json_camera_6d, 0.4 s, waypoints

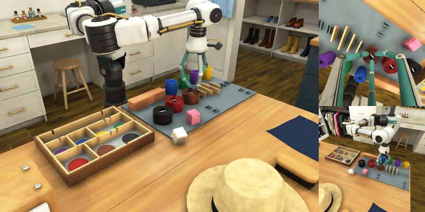R 142 -84 1079, 0 87 49, -74 33 -58, 24, tips 0 -18 200, 15 9 199, -16 9 200. Base. Camera 543, -1 -87 -49
{"arm": {"position": [0.142, -0.084, 1.079], "rotation": [0.669, 0.363, -0.648, -0.743, 0.332, -0.581], "gripper": 0.024, "thumb": [0.000, -0.018, 0.200], "index": [0.015, 0.009, 0.199], "middle": [-0.016, 0.009, 0.200]}, "base": [0.000, 0.000, 0.000]}

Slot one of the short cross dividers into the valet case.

{"arm": {"position": [0.219, -0.121, 1.149], "rotation": [0.670, 0.360, -0.650, -0.742, 0.337, -0.579], "gripper": 0.024, "thumb": [0.000, -0.018, 0.199], "index": [0.016, 0.010, 0.200], "middle": [-0.016, 0.009, 0.200]}, "base": [0.000, 0.000, 0.000]}
